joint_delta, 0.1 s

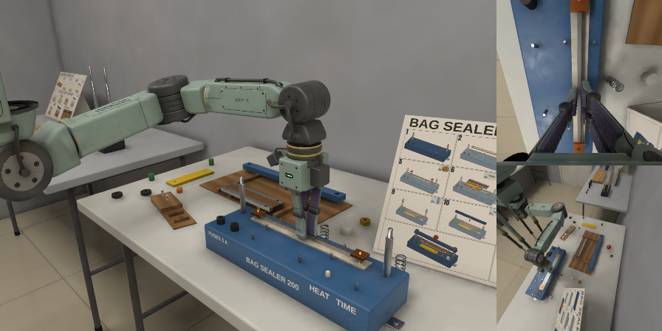R joints -7 100 86 96 -101 -93 1, 622 -351 87, 0 0 -100, 100 0 0, 5. Torso joints 604. Base. Camera 83 -788 462, 64 70 -33, 73 -68 -4

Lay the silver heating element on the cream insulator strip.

R500495503502506503499495 B500500500
